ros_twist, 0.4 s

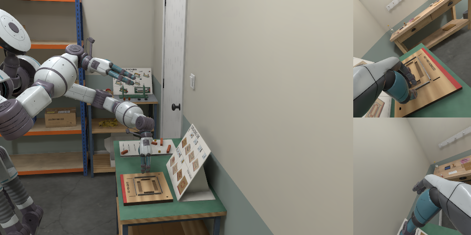R 702 -213 1435, 83 35 -43, 40 -92 2, 119, tips 21 -14 152, 30 130 154, 6 130 155. L 758 -1 886, 2 -4 -100, -27 96 -4, 13, tips 21 -41 153, 34 -75 155, 10 -74 154. Base. Camera 956 -1736 1729, -2 95 -30, 100 3 3

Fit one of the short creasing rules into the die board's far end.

right_twist: {linear: {x: 0.000, y: 0.000, z: 0.000}, angular: {x: 0.00, y: 0.00, z: 0.00}}
right_gripper: {position: 0.119}
right_thumb: {thumb_x: 0.000, thumb_y: 0.000, thumb_z: 0.000}
right_index: {index_x: 0.000, index_y: 0.000, index_z: 0.000}
right_middle: {middle_x: 0.000, middle_y: 0.000, middle_z: 0.000}
left_twist: {linear: {x: -0.080, y: 0.177, z: 0.040}, angular: {x: 0.02, y: 0.04, z: 0.58}}
left_gripper: {position: 0.013}
left_thumb: {thumb_x: 0.000, thumb_y: 0.000, thumb_z: 0.000}
left_index: {index_x: 0.000, index_y: 0.000, index_z: 0.000}
left_middle: {middle_x: 0.000, middle_y: 0.000, middle_z: 0.000}
cmd_vel: {linear: {x: 0.000, y: 0.000}, angular: {z: 0.000}}
